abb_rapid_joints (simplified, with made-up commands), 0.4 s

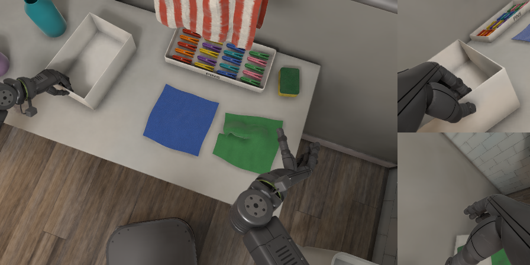R joints 36 136 -24 141 -122 71 23, 377 -488 349, 94 -29 -17, -34 -85 -41, 81, tips 13 -10 103, 18 89 104, 3 90 105, -11 90 102, -24 88 86. L joints 76 30 -69 63 96 -53 -16, 673 102 91, -1 -27 -96, -74 65 -17, 0, tips 14 -31 104, 22 -41 105, 4 -41 104, -10 -39 102, -23 -40 92. Torso joints 678. Camera 269 -253 970, 24 -4 -97, -13 -99 1
T_ROB_R: MoveAbsJ [36.0,135.8,-24.0,141.0,-122.4,71.0,23.2], v10, fine, tool0;
T_ROB_R: g_MoveTo 80.6;
T_ROB_R: Set_thumb [12.5,-10.3,103.3];
T_ROB_R: Set_index [17.8,89.0,104.3];
T_ROB_R: Set_middle [3.3,89.6,105.3];
T_ROB_R: Set_ring [-10.6,89.9,102.2];
T_ROB_R: Set_little [-23.6,87.8,85.8];
T_ROB_L: MoveAbsJ [75.6,30.1,-68.7,62.8,95.7,-53.1,-15.8], v10, fine, tool0;
T_ROB_L: g_MoveTo 0.0;
T_ROB_L: Set_thumb [14.2,-30.9,104.4];
T_ROB_L: Set_index [22.3,-41.5,105.2];
T_ROB_L: Set_middle [4.1,-41.1,104.0];
T_ROB_L: Set_ring [-10.4,-39.4,101.9];
T_ROB_L: Set_little [-22.7,-39.9,91.5];
Set_torso [678.3];

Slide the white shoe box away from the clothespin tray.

T_ROB_L: MoveAbsJ [74.8,31.8,-61.5,50.3,107.5,-69.6,-44.2], v200, fine, tool0;
T_ROB_L: Set_thumb [14.0,-52.1,95.4];
T_ROB_L: Set_index [16.2,-28.4,99.2];
T_ROB_L: Set_middle [3.5,-39.0,102.7];
T_ROB_L: Set_ring [-9.7,-36.7,100.4];
T_ROB_L: Set_little [-21.7,-39.9,91.5];
